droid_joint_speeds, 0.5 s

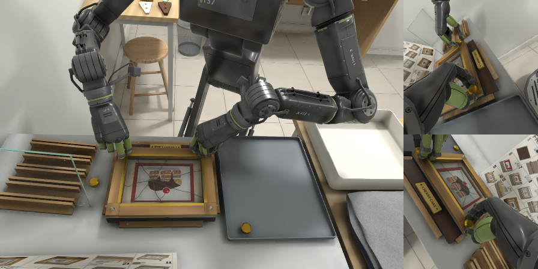R joints 32 36 -41 103 55 -68 -11, 467 -123 856, -1 -1 -100, 60 80 -2, 14, tips 16 32 124, 24 63 125, 4 61 124, -9 40 60, -21 40 54. L joints 23 40 -44 122 50 -69 -5, 366 87 857, -1 -1 -100, -50 87 0, 16, tips 14 -32 124, 24 -63 125, 6 -62 124, -9 -40 59, -21 -40 54. Torso joints 458. Base. Camera 828 209 1452, -64 -20 -75, -39 92 9

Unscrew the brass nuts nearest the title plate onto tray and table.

[0.49, -0.23, -0.23, -0.82, 0.97, -0.63, -1.95, 1.00, -0.005, -0.021, 0.013, 0.003, 0.010, 0.003, 0.002, 0.008, 0.004, -0.001, 0.003, -0.005, -0.001, 0.002, -0.003, -0.37, -0.56, 0.02, 0.24, -1.56, -0.81, 1.48, 1.00, 0.000, 0.009, 0.004, 0.000, -0.004, 0.001, 0.000, -0.003, 0.001, -0.002, -0.002, -0.005, 0.000, -0.001, -0.003, -0.001, 0.000, 0.000, 0.000]
